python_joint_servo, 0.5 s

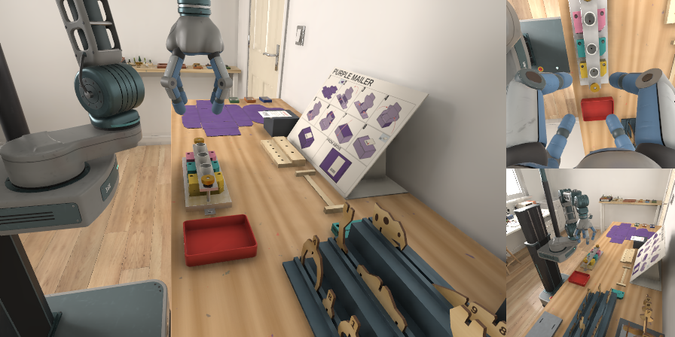R joints -36 71 -19 115 0 84 14, 390 -40 1033, 0 0 -100, 66 -76 1, 79, tips 0 -49 157, 49 0 157, 0 49 157, -49 0 157. Torso joints 518. Base. Camera 357 -639 1186, 23 86 -46, 97 -23 5
arm.servo_j([-0.621, 1.233, -0.333, 2.011, 0.000, 1.458, 0.244])
arm.gripper.move(0.079)
arm.move_thumb(0.000, -0.049, 0.157)
arm.move_index(0.049, 0.000, 0.157)
arm.move_middle(0.000, 0.049, 0.157)
arm.move_ring(-0.049, 0.000, 0.157)
torso.move(0.518)
base.move(0.000, 0.000, 0.000)

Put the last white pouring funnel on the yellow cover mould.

arm.servo_j([-0.611, 1.220, -0.335, 1.953, 0.005, 1.525, 0.243])
arm.gripper.move(0.080)
